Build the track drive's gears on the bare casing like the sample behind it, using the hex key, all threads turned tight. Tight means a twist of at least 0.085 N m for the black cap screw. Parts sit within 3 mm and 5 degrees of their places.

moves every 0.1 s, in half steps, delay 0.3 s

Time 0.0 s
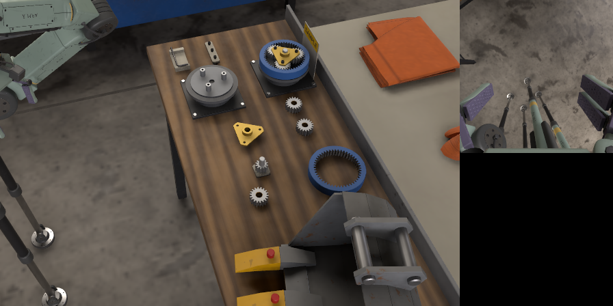C552 R378723457517596478464485408120e413711534

hold
B501499500
B502496500
B504491500
B506487500
B508482500
B510478500
B512474500
B514471500
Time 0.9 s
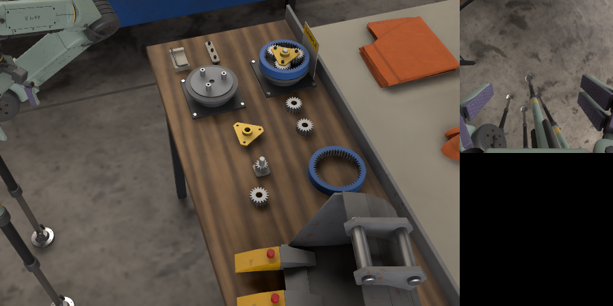C552 R380723454517596478464485408120e415711531

B515468501
B517465501
B518462500
B519460500
B520458500
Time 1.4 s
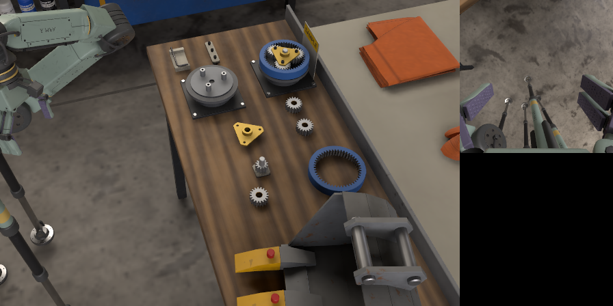C552 R391723444517596478464485408120e426711521

B520457500
B521456500
B521455501
B521455501
B521457500
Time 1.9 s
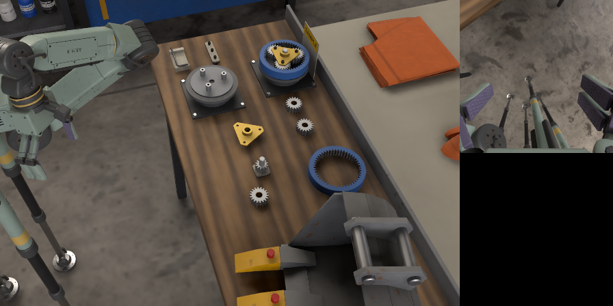C552 R408723427516596478464485408120e443711504

B521457500
B520457500
B519458501
B519460500
B517464500
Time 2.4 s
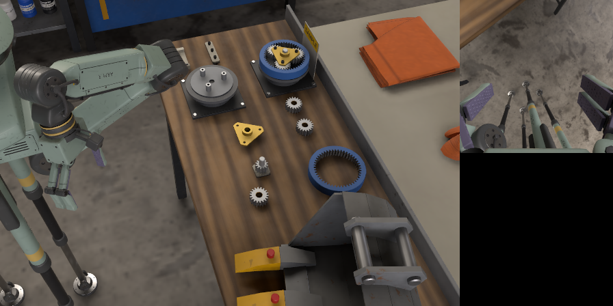C552 R427723409517596478465485408120e462711486

B516466500
B514470501
B513473500
B511477500
B509481500
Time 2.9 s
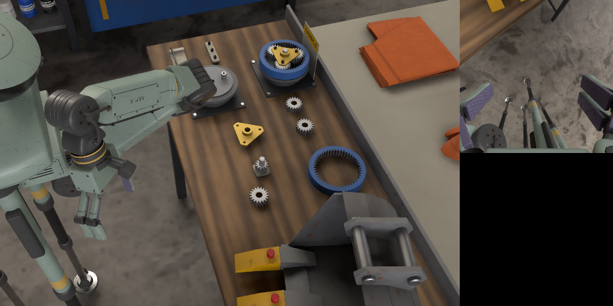C552 R443723393516596478465485408120e478711470

B507485500
B505489500
B503494500
hold
hold
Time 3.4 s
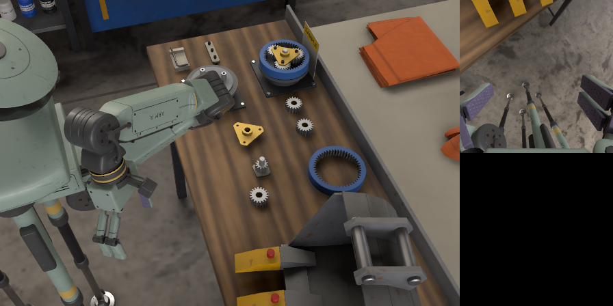C552 R453723384517596478465485408120e487711461

hold
hold
R504500501500500500495
R524504512501496502500e498510522
R547510526501492504486e490516555
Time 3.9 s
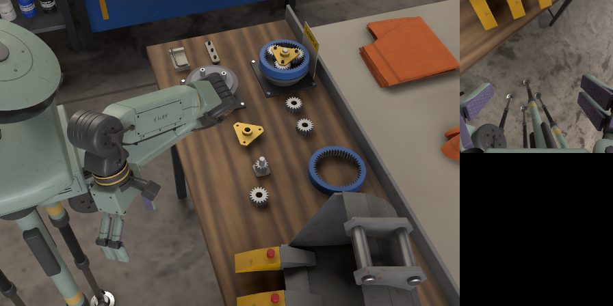C552 R454723383517596478465485408120e489711460

R574516542501490504500e475518589
R592520552503488505483e470524593
R603524557504486507500e465526590
R603524557504484507484e466524576
R605526558503484505500e457512570
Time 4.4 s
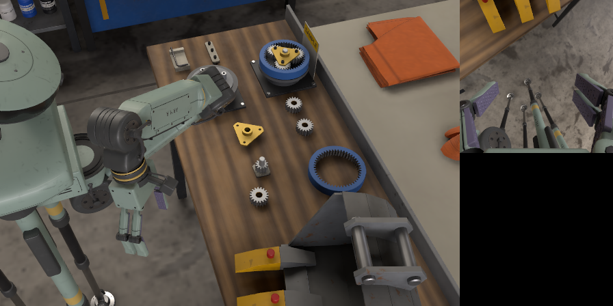C552 R463725388515597479469485406105e486713470

R603528557503484505483e463510555
R603528557503484505500e471510540
R603530555505486503484e474502530
R603532555505486503500e484506521
R603534555505484503484
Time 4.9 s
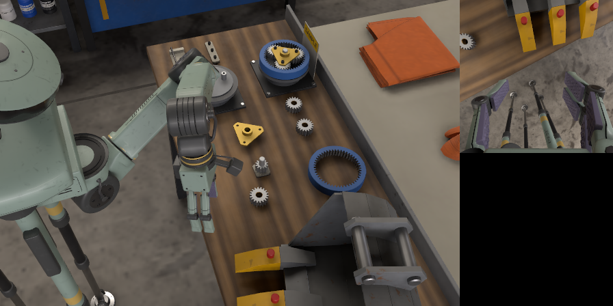C552 R491732404511598484484486402080e477719490

R603538555505484503500
R603538555505484503486
R602540553505484503500e505502495
R600540552505486503487e504494491
R602542555505486503500
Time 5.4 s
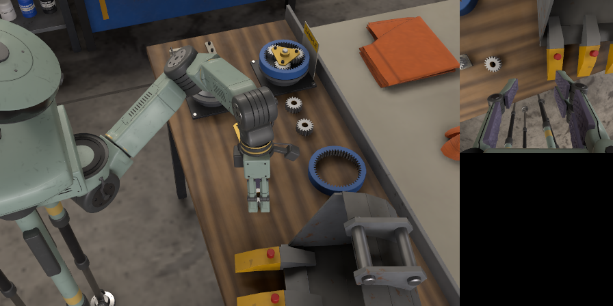C552 R518741419507599489498490401055e475722495

R600542552503484503491
R603546551506484501500
R601548551506486501500
R599548550506486501500
R598548552506486501500
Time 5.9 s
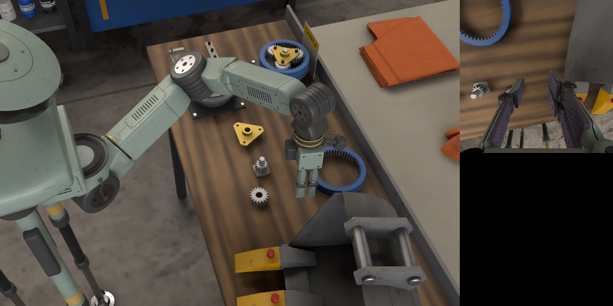C552 R545752434503600494512493401035e479724492

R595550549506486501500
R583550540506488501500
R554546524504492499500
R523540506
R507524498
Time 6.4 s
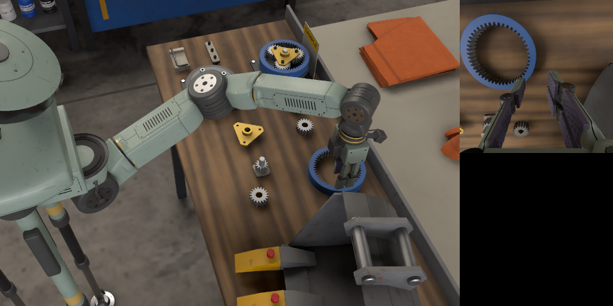C552 R570764449500600498525498403034e490730480

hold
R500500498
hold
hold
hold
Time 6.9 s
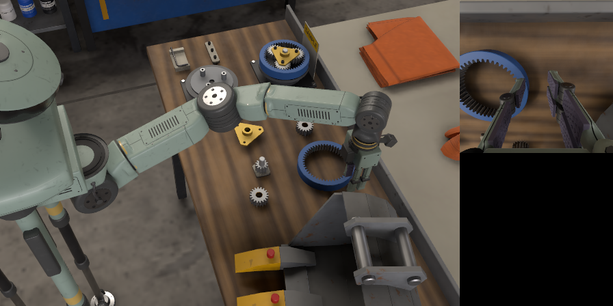C552 R577773452500600500528500404034e493734475

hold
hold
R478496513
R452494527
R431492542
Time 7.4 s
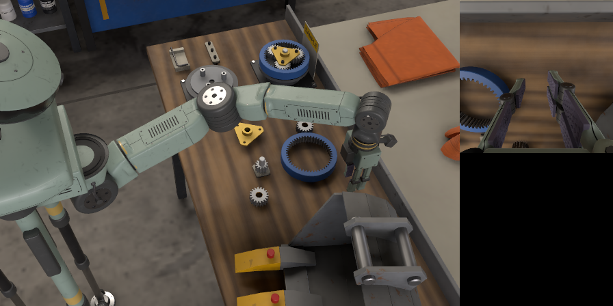C552 R577773452500600500528500404034e493734476

R422496546
R434500541
R451502529
R474502512
hold
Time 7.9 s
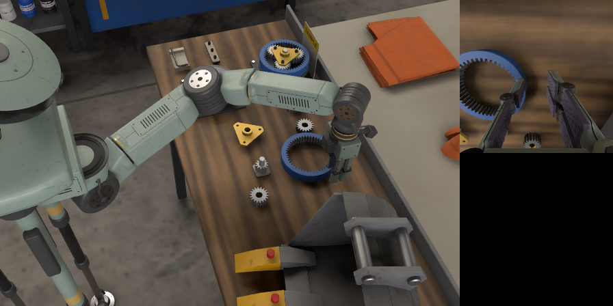C552 R564772459501600500528500404034e483733491

hold
hold
R498516501502504500500
R494534500502508500500
R496540501500508500500
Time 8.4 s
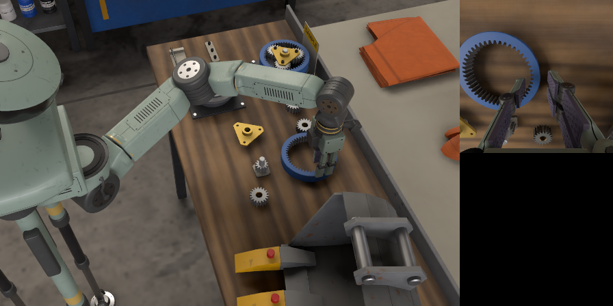C552 R558772463500600500528500404034e477733497

R498538500
R500532500
R500528500
R500518500
R500506500
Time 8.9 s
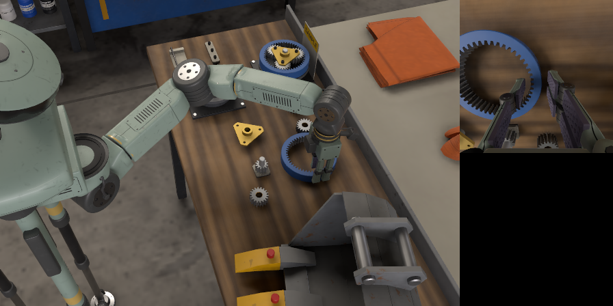C552 R557779463500600500524500403034e477736499

hold
R500500500500500500466
hold
hold
hold
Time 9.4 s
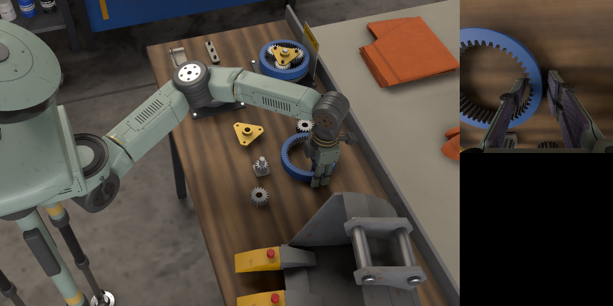C552 R557783463500600500524500403034e477738500

hold
hold
hold
hold
R499476506483500496500e487516517
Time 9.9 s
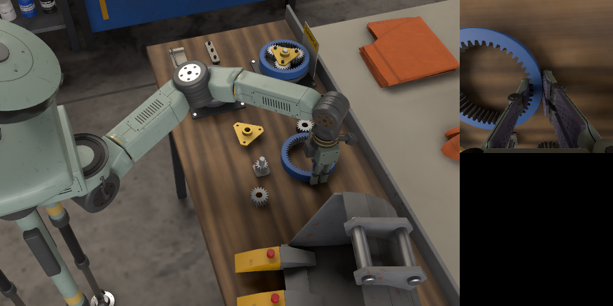C552 R557784463500600500524500403018e477738500

R497454512463500491500e471524534
R495438521452498488500
R493434527449498489500
R491436535447498489500
R492438539448500487500
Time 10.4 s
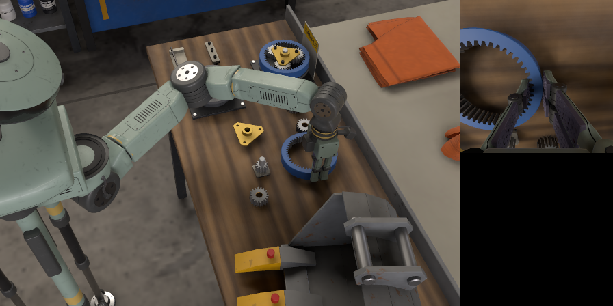C552 R557780464503599488523487404018e474741503

R489444545448500487500
R488450548448500487500
R487454552448498487500
R489454553447498489500
R491446543455500491500
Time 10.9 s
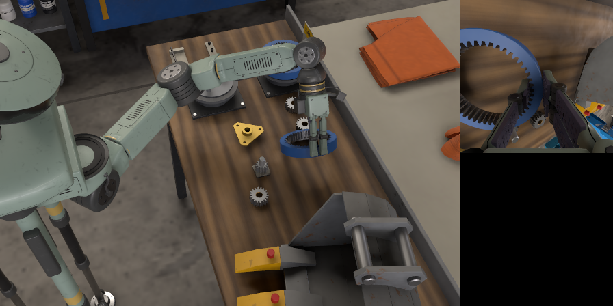C552 R555764472514581444519442421017e464751512

R491434529463500491500
R476426523479494493500
R455428538494486499500
R436440556502482500500
R425452566502478499500
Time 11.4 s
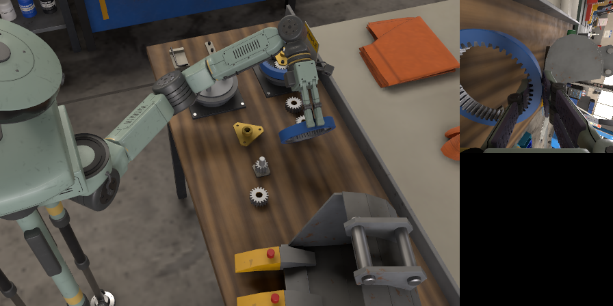C552 R552752484521548415512412453018e460761515

R421462566502478500500
R421466568502478500500
R421466568502478500500
R418468570502476500500
R418470570502476500500
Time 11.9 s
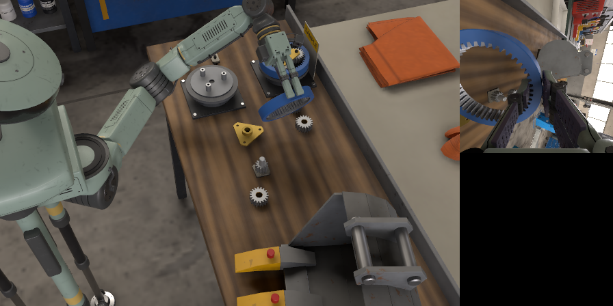C552 R536739498536546419519411458018e442760523

R420474570504476501500
R420476572502476500500
R421476568502478500500
R418480570501476502500
R419482568501476502500
